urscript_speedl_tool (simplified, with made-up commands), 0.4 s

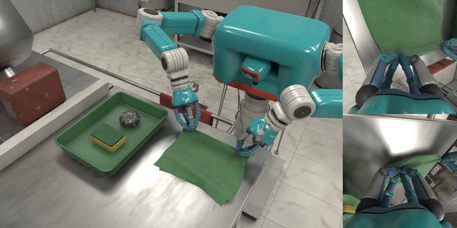R 61 629 667, 24 85 -47, 20 -51 -83, 1, tips 0 -8 124, 8 0 125, 0 6 127, -8 0 125. L 202 629 568, -53 85 3, -84 -52 -13, 0, tips 0 5 124, 9 0 124, 0 -9 124, -5 0 123. Camera 672, 0 65 76, 100 0 0

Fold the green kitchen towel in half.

right: speedl(in_tool([0.031, -0.043, 0.018, 0.10, 0.10, 0.07]), a=5)
right: rq_move(255)
right: set_thumb([0.000, 0.000, 0.000])
right: set_index([0.000, 0.000, 0.000])
right: set_middle([0.000, 0.000, 0.000])
right: set_ring([0.000, 0.000, 0.000])
left: speedl(in_tool([-0.031, -0.043, 0.017, 0.09, -0.10, -0.07]), a=5)
left: rq_move(255)
left: set_thumb([0.000, 0.000, 0.000])
left: set_index([0.000, 0.000, 0.000])
left: set_middle([0.000, 0.000, 0.000])
left: set_ring([0.000, 0.000, 0.000])
